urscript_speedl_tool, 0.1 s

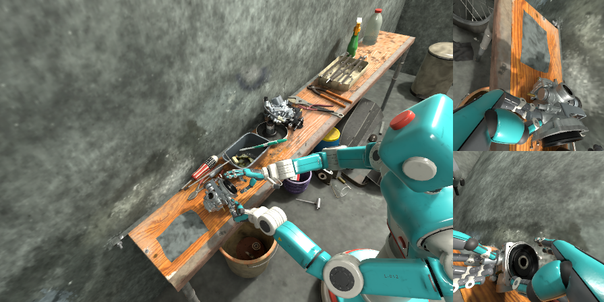R -21 683 517, -70 56 -43, -70 -65 29, 63, tips 10 14 82, 16 85 73, 2 92 75, -10 87 72, -12 21 48. L -43 696 468, -45 0 89, 50 -83 25, 2, tips 10 -23 82, 15 -37 84, 2 -34 82, -8 -29 80, -17 -30 72. Camera 1314, -6 70 71, 100 9 0

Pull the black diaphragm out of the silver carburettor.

speedl(in_tool([0.001, 0.000, 0.019, 0.00, 0.00, 0.00]), a=5) # right
rq_move(0) # right
set_thumb([0.000, 0.000, 0.000]) # right
set_index([-0.004, 0.014, -0.017]) # right
set_middle([0.000, 0.000, 0.000]) # right
set_ring([0.000, 0.000, 0.000]) # right
set_little([0.000, 0.000, 0.000]) # right
speedl(in_tool([0.000, 0.000, 0.000, 0.00, 0.00, 0.00]), a=5) # left
rq_move(255) # left
set_thumb([0.000, 0.000, 0.000]) # left
set_index([0.000, 0.000, 0.000]) # left
set_middle([0.000, 0.000, 0.000]) # left
set_ring([0.000, 0.000, 0.000]) # left
set_little([0.000, 0.000, 0.000]) # left
